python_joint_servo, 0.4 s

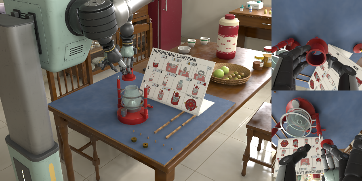R joints 100 -5 -117 108 -68 -23 111, 464 67 263, 42 3 -90, -4 100 2, 32, tips 0 -26 145, 23 98 133, 0 24 146, -23 95 136. L joints 87 18 -109 70 -70 4 -20, 606 131 207, 0 -1 -100, 95 30 -1, 46, tips 0 31 145, 23 -25 146, 0 -33 147, -23 -24 145. Torso joints 888. Base. Camera -575 -951 863, 68 59 -44, 65 -76 -3
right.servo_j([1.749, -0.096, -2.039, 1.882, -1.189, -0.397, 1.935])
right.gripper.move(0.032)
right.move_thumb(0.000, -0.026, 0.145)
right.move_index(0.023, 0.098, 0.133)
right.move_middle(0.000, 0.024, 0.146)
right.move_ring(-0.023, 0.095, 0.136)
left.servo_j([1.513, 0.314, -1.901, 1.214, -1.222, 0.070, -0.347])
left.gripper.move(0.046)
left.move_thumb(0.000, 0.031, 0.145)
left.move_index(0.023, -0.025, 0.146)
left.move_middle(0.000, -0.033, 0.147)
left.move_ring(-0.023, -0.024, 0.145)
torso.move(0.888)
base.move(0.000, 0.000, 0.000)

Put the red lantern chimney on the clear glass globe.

right.servo_j([1.851, 0.301, -2.134, 2.206, -0.958, -0.475, 1.424])
right.gripper.move(0.033)
right.move_index(0.023, 0.101, 0.131)
right.move_ring(-0.023, 0.103, 0.130)
left.servo_j([1.632, 0.212, -1.922, 1.340, -1.246, 0.147, 0.324])
left.gripper.move(0.031)
left.move_thumb(0.000, 0.024, 0.144)
left.move_index(0.023, -0.024, 0.145)
left.move_middle(0.000, -0.024, 0.145)
left.move_ring(-0.023, -0.025, 0.146)
